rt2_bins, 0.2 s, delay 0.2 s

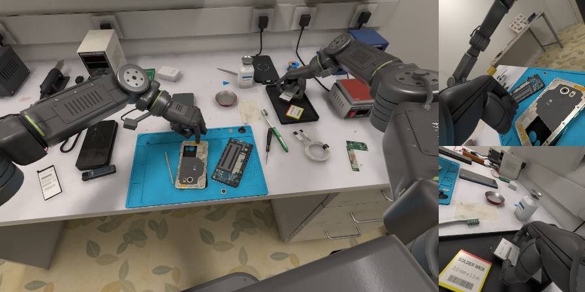R 615 -416 23, -13 20 -97, 80 60 1, 22, tips 14 16 91, 15 63 92, 6 38 53, -8 36 47, -18 35 43. L 480 -69 63, -13 -24 -96, 46 84 -27, 0, tips 17 -37 67, 15 -40 104, 5 -36 62, -8 -34 55, -18 -32 50. Base. Head -17 52. Camera 126 -23 493, 58 -18 -79, -29 -96 0

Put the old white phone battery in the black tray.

0 128 128 125 128 128 128 234 128 128 128 128 128 128 128 128 128 128 128 128 128 128 128 128 128 128 128 128 128 255 128 128 128 128 128 128 128 128 128 128 128 128 128 128 128 128 128 128 128 128
